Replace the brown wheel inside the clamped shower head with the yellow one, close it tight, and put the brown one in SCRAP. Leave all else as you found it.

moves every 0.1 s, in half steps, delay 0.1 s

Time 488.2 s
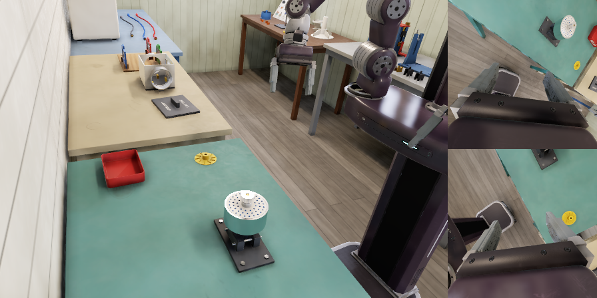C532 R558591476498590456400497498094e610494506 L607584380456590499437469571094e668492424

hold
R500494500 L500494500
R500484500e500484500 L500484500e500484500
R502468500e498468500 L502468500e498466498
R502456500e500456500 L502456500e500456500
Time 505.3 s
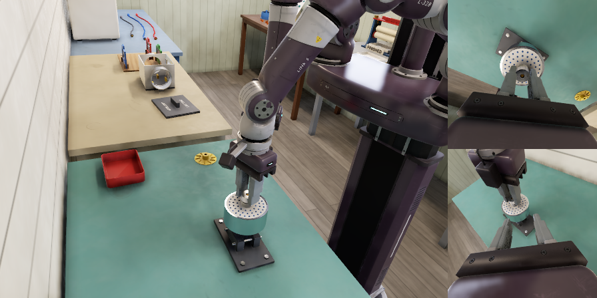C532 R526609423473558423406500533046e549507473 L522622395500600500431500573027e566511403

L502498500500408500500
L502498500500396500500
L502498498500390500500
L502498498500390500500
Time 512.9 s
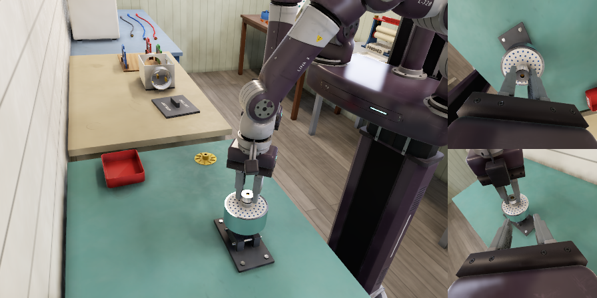C532 R526609423473558423406500533046e549507473 L522621395499600500402499521027e566510403

L502498500498390498500
L502498500498390498500
R502498500 L502498498500392500500
L502498498500390500500
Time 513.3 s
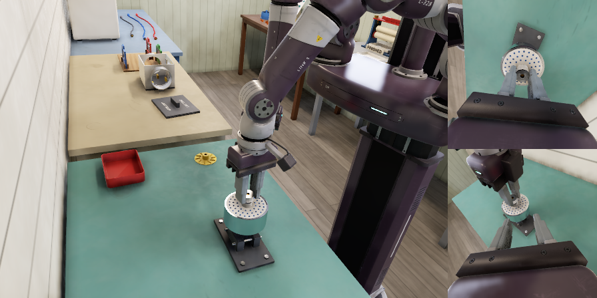C532 R526609423473558423406500533046e549507473 L522621395500600500419500442027e566510403

L502498498500390498500
L502498498500390500500
L502498498498390500500
L502498498500390498500
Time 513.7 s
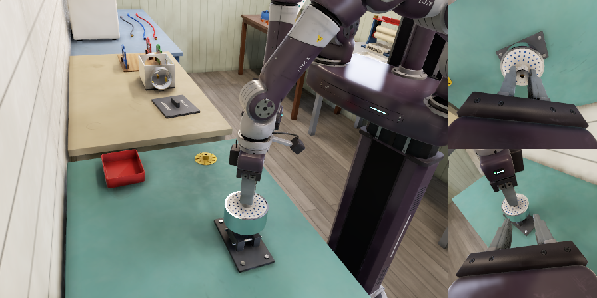C532 R526609423473558423406500533046e549507473 L522621395499600500489500401027e566510403

L502498498500390500500
L502498498498390500500
L502498498500392500500
L502498498498392500500
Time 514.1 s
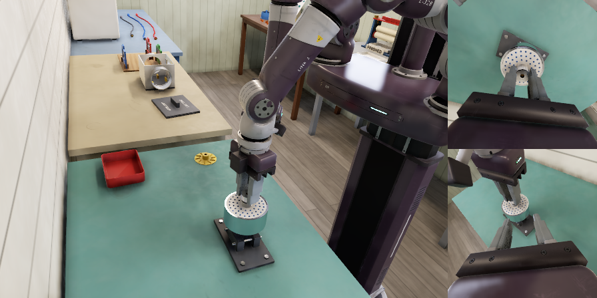C532 R526609423473558423406500533046e549507473 L522621395500600500566501425027e566510403

L502498498498390498500
L502498498500388500500
L502498498498390500500
L502498498498392498500
